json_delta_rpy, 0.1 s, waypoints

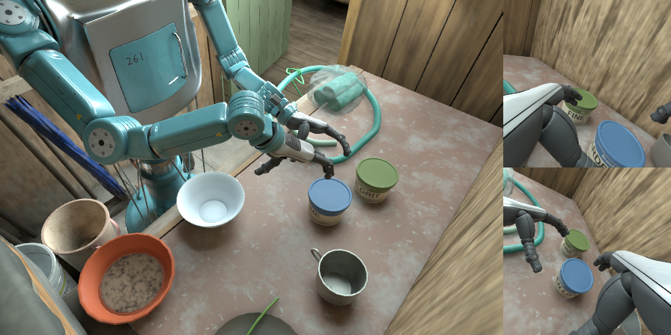R 595 23 962, -3 3 -100, 74 67 -1, 96, tips 15 -31 111, 21 124 112, 4 125 113. L 594 154 914, 71 -56 -43, -62 -79 0, 96, tips 15 26 115, 21 -120 115, 4 -120 117. Camera 854 -403 1546, -44 49 -75, 74 67 0

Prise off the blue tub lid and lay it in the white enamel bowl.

{"right": {"position": {"x": 0.1, "y": -0.1, "z": -18.5}, "rotation": {"roll": -0.1, "pitch": -0.5, "yaw": 0.0}, "thumb": {"thumb_x": 0.2, "thumb_y": -0.2, "thumb_z": -0.1}, "index": {"index_x": -0.1, "index_y": 0.2, "index_z": -0.1}, "middle": {"middle_x": 0.0, "middle_y": -0.7, "middle_z": -0.9}}, "left": {"position": {"x": 0.0, "y": -0.2, "z": -18.9}, "rotation": {"roll": 0.1, "pitch": 0.2, "yaw": -0.1}, "thumb": {"thumb_x": -0.1, "thumb_y": 0.6, "thumb_z": -0.6}, "index": {"index_x": -0.1, "index_y": -0.2, "index_z": -0.1}, "middle": {"middle_x": 0.0, "middle_y": -0.2, "middle_z": -0.1}}}
